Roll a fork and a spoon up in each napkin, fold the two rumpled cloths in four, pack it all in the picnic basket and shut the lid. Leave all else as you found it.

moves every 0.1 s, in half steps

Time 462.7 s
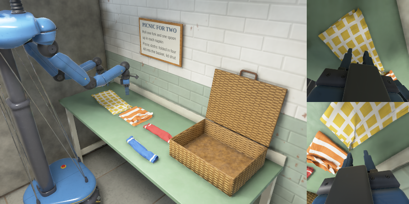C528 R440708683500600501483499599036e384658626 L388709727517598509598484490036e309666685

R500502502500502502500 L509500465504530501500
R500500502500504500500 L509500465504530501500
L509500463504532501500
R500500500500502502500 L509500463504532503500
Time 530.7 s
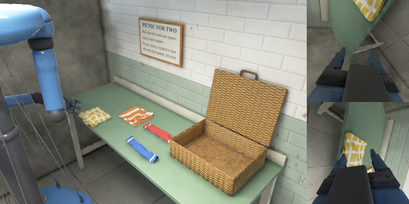C528 R356710629520564574516423562074e370653513 L319709642529565571474576441073e237653556

B507518453
R497500504500500500500 B508522443
B509525436
B510527431
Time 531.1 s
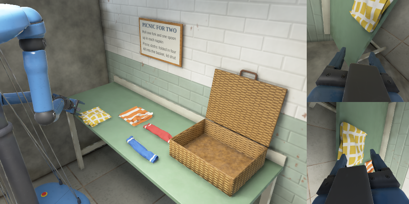C528 R364710626533564570527423558074e357653508 L329709645542565564464576446073e234653573

R500500500 B511527429
B511526430
B510524434
B508521442
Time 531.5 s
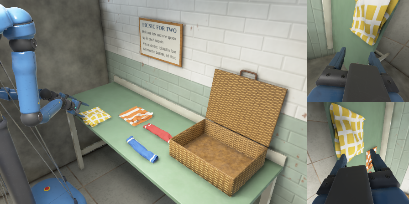C528 R371710620545564562537423552074e341653506 L341709645553565555455576454073e235653596

B506518452
B505514464
B503509477
B501503490
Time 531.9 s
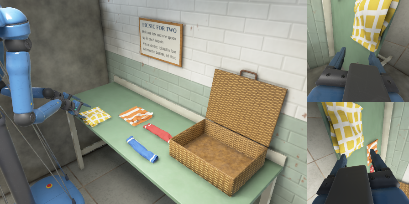C528 R375710616553564556543423547074e332653506 L349710645559565548449576460073e237653608

hold
hold
hold
hold
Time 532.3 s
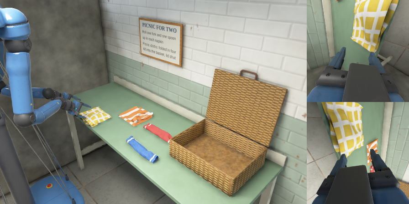C528 R376710615552564556543423547074e332653506 L349709644559565548449576460073e237653608

hold
R496510501500500500503 L498510502500500500504
R492524499500500500509 L496524497500500500510
R486542498500502500500 L495542495500498500500
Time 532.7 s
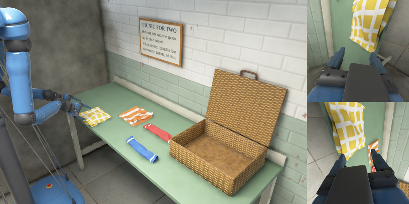C528 R375712615553564556543423547079e332653506 L349712644559565548449576460079e237653608

R482558497500504500508 L493558495500498498508
R482564497 L493564495
R486562498500502502500 L494564497498498500500
R494552501 L498554502
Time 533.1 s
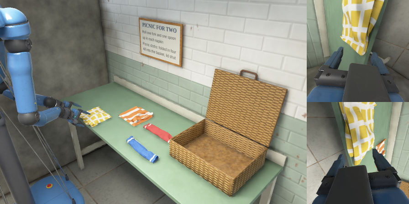C528 R371726615554564555545423546087e335654510 L347726643559564549451577459087e241654609

R500546502 L502546502500500500500
R501542504 L504542503
R504538503 L504538503
R505534505 L503536505
